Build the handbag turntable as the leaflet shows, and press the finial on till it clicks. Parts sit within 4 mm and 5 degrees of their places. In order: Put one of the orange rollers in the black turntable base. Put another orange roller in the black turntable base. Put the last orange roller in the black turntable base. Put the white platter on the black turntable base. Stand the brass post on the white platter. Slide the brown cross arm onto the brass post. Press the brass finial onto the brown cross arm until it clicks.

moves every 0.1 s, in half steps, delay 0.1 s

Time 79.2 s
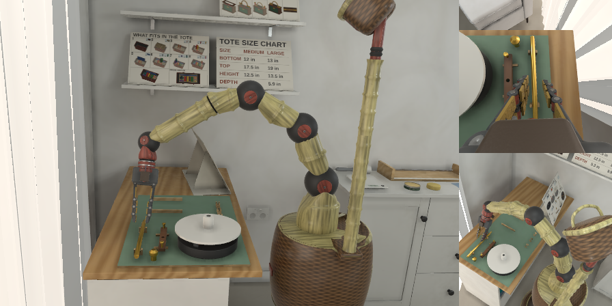C515 R428658588497592461401492489032e522543613

R502506500
R502498500500500502500
hold
hold
hold
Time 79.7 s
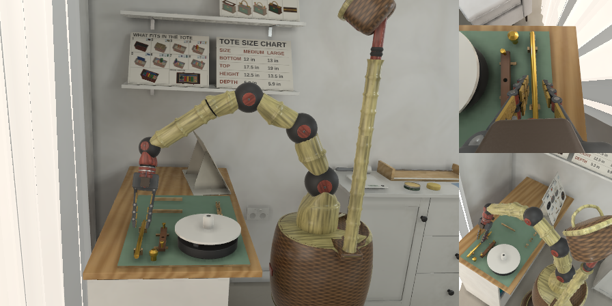C515 R428661588496592461401492489032e522543613

hold
hold
hold
hold
hold
R502496500
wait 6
R502510504
R504524506
R504532504
R502532504500500502500
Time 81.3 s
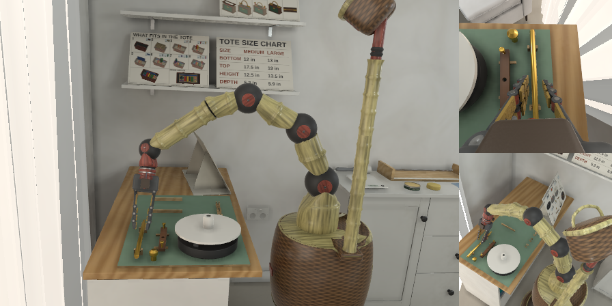C515 R428663588497592461401492489032e521545613

R502526502
R502516502
R502506502
hold
hold
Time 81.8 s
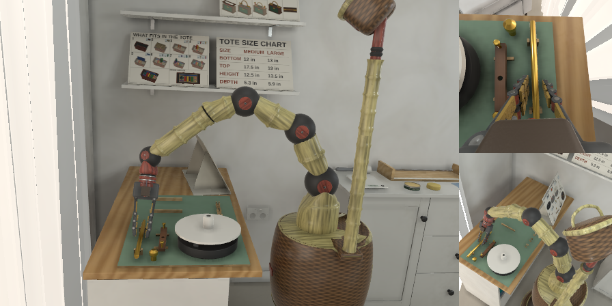C515 R428670589496592461401491489032e519547613

R502496500500500500476
R502496500
hold
hold
hold
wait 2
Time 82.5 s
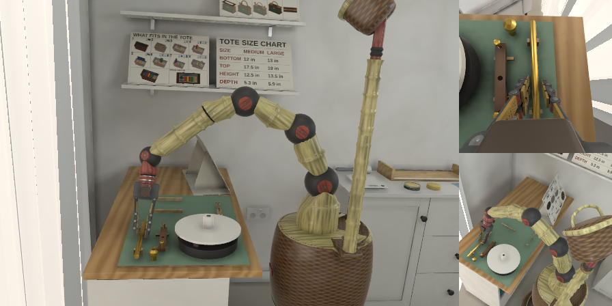C515 R428670588496592461401491489020e519547613

hold
hold
hold
hold
hold
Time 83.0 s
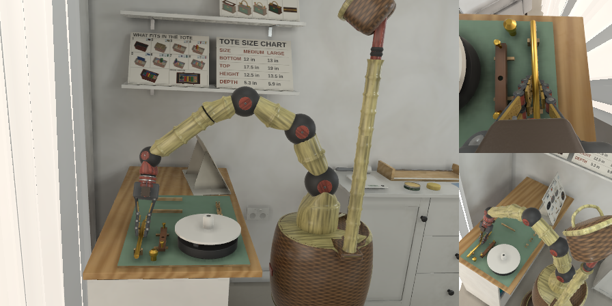C515 R429670588496592461401491489015e519547613

R500484500
R502470500
R502446500
R504430500
R504416500
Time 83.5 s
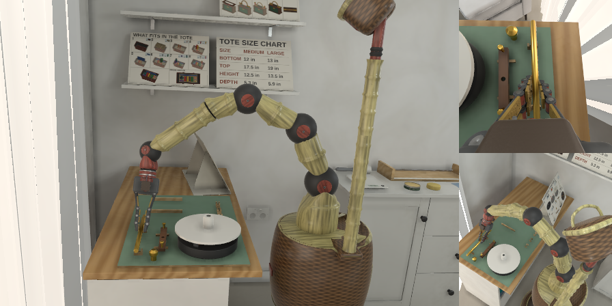C515 R428663588496592462401491489015e522545613

R506414500502500500500
R512412499506498502500
R520414497512494505500
R532416496520492507500
R544420496525490511500
